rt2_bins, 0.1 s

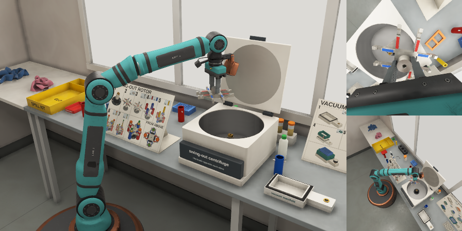R 627 -306 1146, 0 1 -100, 27 96 1, 35. Base. Camera -566 -1323 1773, 60 67 -44, 73 -68 -3

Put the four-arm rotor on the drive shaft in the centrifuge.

0 128 106 123 128 128 103 196 128 128 128
